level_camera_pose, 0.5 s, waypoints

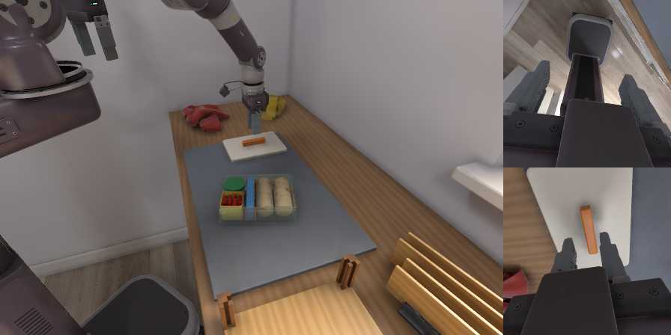R -3 409 797, 0 100 0, 31 0 -95, 34. L -395 147 727, 0 100 0, 83 0 -57, 94. Base. Camera 494, -2 58 81, 100 3 0
R499602449500600500531500405034 L401537432500600500583500443094 B500500500

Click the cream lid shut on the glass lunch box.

R499614448500600500530500405034
